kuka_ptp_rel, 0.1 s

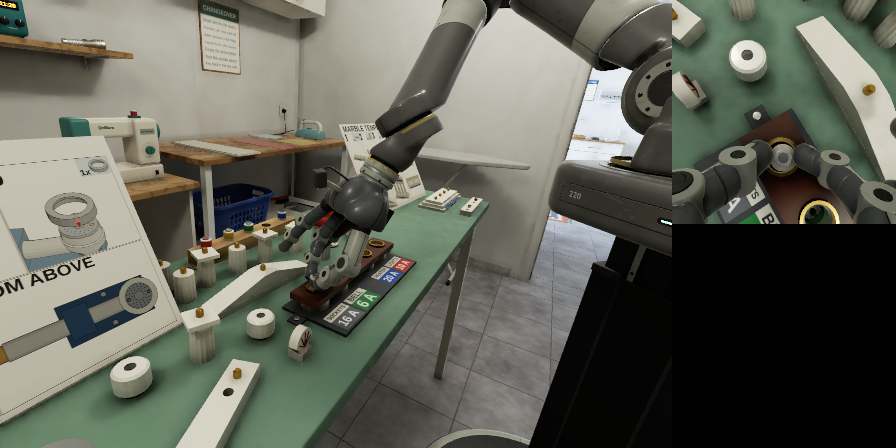R joints 84 55 58 136 -131 29 147, 503 -168 65, 49 4 -87, 14 -99 4, 16, tips 0 -22 175, 30 94 176, 0 18 178, -30 99 175. Torso joints 841. Base. Camera 637 325 340, -29 -89 -34, -96 28 7

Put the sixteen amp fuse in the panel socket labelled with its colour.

PTP_REL {A1 0.04, A2 0.16, A3 0.02, A4 0.10, A5 -0.30, A6 0.20, A7 0.11}
GRIP(0.8)
